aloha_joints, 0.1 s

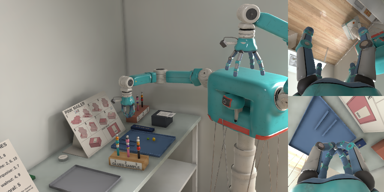R joints 51 77 -41 82 -94 96 -14, 474 -509 982, 0 0 -100, -87 -49 0, 8, tips 0 -12 123, 11 0 123, 0 10 123, -11 0 123. L joints 150 61 -116 64 -41 115 -46, 402 290 1399, 1 0 -100, 25 -97 1, 126, tips 0 73 123, 73 0 123, 0 -73 123, -73 0 123. Torso joints 462. Base. Camera 1399 1105 1713, -52 -80 -31, -83 55 -4
[2.622, 1.058, -2.021, 1.123, -0.722, 2.011, -0.800, 1.00, 0.000, 0.073, 0.123, 0.073, 0.000, 0.123, 0.000, -0.073, 0.123, -0.073, 0.000, 0.123, 0.886, 1.339, -0.712, 1.433, -1.639, 1.668, -0.252, 0.06, 0.000, -0.012, 0.123, 0.011, 0.000, 0.123, 0.000, 0.010, 0.123, -0.011, 0.000, 0.123, 0.462, 0.000, 0.000, 0.000]

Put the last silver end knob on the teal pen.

[2.622, 1.059, -2.021, 1.123, -0.723, 2.011, -0.800, 1.00, 0.000, 0.073, 0.123, 0.073, 0.000, 0.123, 0.000, -0.073, 0.123, -0.073, 0.000, 0.123, 0.839, 1.447, -0.680, 1.446, -1.578, 1.665, -0.625, 0.00, 0.000, -0.005, 0.120, 0.001, 0.000, 0.118, 0.000, 0.000, 0.118, -0.001, 0.000, 0.118, 0.462, 0.000, 0.000, 0.000]
